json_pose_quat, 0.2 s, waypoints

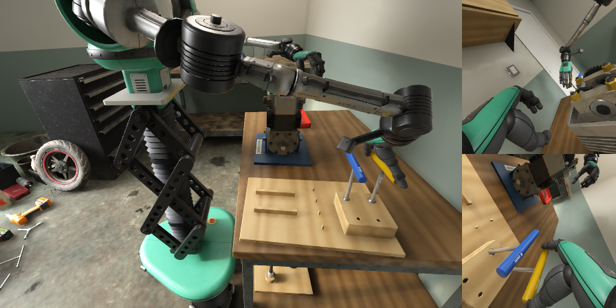R 633 -279 925, 44 2 -90, -5 100 0, 96, tips 14 -15 122, 23 117 119, 4 135 117, -15 130 111, -34 116 93. L 550 153 1044, 30 -51 -81, -37 72 -59, 42, tips 15 -18 124, 21 -75 125, 4 -76 125, -9 -41 57, -21 -41 52. Base. Camera 316 -740 1242, -10 85 -51, 100 8 -6
{"right": {"position": [0.633, -0.279, 0.925], "rotation": [0.225, -0.026, 0.974, 0.006], "gripper": 0.096, "thumb": [0.014, -0.015, 0.122], "index": [0.023, 0.117, 0.119], "middle": [0.004, 0.135, 0.117], "ring": [-0.015, 0.130, 0.111], "little": [-0.034, 0.116, 0.093]}, "left": {"position": [0.550, 0.153, 1.044], "rotation": [0.088, -0.228, 0.923, -0.298], "gripper": 0.042, "thumb": [0.015, -0.018, 0.124], "index": [0.021, -0.075, 0.125], "middle": [0.004, -0.076, 0.125], "ring": [-0.009, -0.041, 0.057], "little": [-0.021, -0.041, 0.052]}, "base": [0.000, 0.000, 0.000]}

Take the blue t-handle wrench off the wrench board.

{"right": {"position": [0.634, -0.279, 0.934], "thumb": [0.015, -0.015, 0.122], "ring": [-0.015, 0.130, 0.110], "little": [-0.034, 0.115, 0.094]}, "left": {"little": [-0.021, -0.040, 0.052]}}
